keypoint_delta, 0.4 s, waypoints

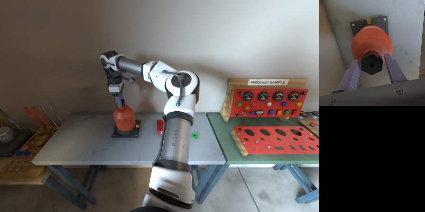R -207 406 543, 1 100 -1, 7 -1 -100, 49. Base. Camera 1474, 0 63 78, 100 0 0

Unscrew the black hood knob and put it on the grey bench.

R500500500507499479491499521 B500500500
